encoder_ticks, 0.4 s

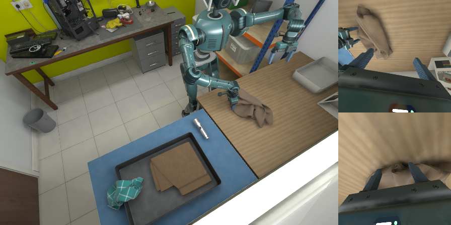R joints 85 26 -110 93 85 -56 -1, 464 -51 30, 6 20 -98, -94 34 1, 75. L joints 116 54 -96 106 103 -91 33, 457 231 316, 17 -7 -98, 33 94 -1, 110. Torso joints 404. Base. Camera 910 -745 1021, -50 21 -84, 44 90 -4
3015,2339,794,3109,3012,1410,2039,75,3363,2663,956,3258,3222,1012,2426,110,404,0,0,2048

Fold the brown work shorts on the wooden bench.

2993,2324,790,3080,3004,1421,2029,75,3362,2663,956,3257,3222,1012,2426,110,404,0,0,2048
